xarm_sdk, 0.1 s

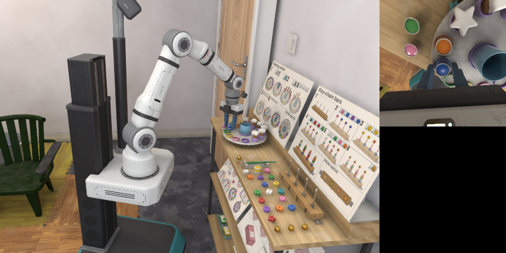R 432 359 52, 0 0 -100, 82 -57 0, 36. Base. Camera 473 -1038 655, -16 90 -41, 98 18 2
arm.set_servo_cartesian([432.0, 358.6, 52.0, -180.0, 0.3, 55.1])
arm.set_gripper_position(278)
base.move(0.0, 0.0, 0.0)

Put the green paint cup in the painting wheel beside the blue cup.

arm.set_servo_cartesian([432.8, 358.3, 59.3, -180.0, 0.2, 55.1])
arm.set_gripper_position(325)
base.move(0.1, 0.0, 0.0)
